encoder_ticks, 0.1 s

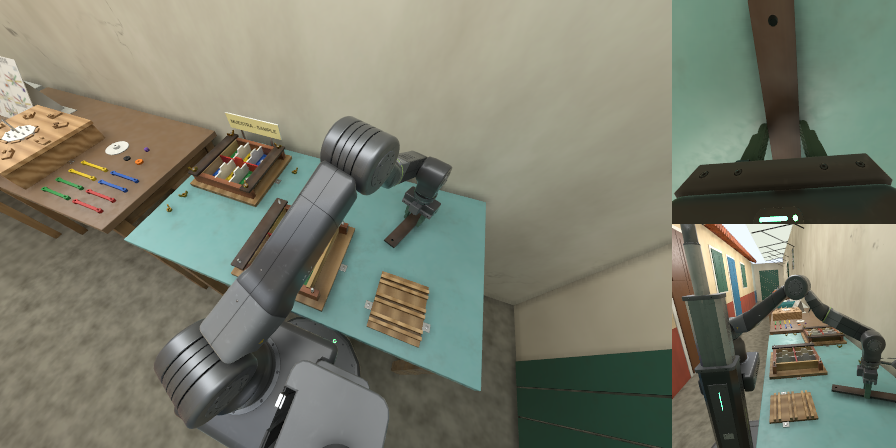R joints 110 69 49 0 63 4, -231 -620 25, 0 1 -100, -92 40 0, 43. Torso joints 501. Base. Head -68 56. Camera -146 -70 710, 21 -52 -83, -93 -37 0
3295,2834,2600,2044,2760,2093,43,501,0,0,2048,1271,2686

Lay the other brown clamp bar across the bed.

3282,2771,2696,2045,2727,2088,33,501,0,0,2048,1271,2686
